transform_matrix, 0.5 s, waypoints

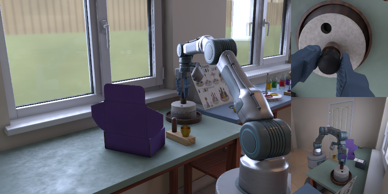R 717 -88 150, 0 -1 -100, -94 -34 0, 30. Base. Camera -608 656 516, 91 -34 -24, -36 -93 -3
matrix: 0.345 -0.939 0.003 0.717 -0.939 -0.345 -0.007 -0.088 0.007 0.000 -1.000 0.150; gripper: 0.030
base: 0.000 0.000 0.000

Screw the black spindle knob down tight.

matrix: -0.737 -0.676 -0.002 0.722 -0.676 0.737 0.006 -0.072 -0.002 0.005 -1.000 0.151; gripper: 0.024
